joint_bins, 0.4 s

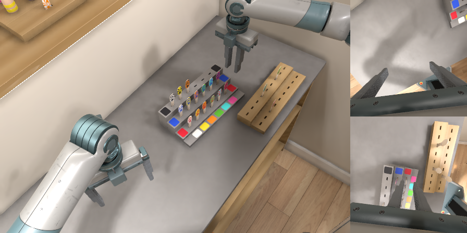R joints 64 25 -65 73 63 -94 -68, 712 -185 164, 0 0 -100, -94 -33 0, 28. L joints 46 57 -52 125 70 -102 59, 471 315 213, 0 0 -100, 0 -100 0, 128. Torso joints 846. Base. Camera 123 288 952, 53 -21 -82, -48 -88 -8

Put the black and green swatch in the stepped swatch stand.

116 163 134 146 133 135 106 55 128 128 128 128 128 128 128 255 128 128 128 128
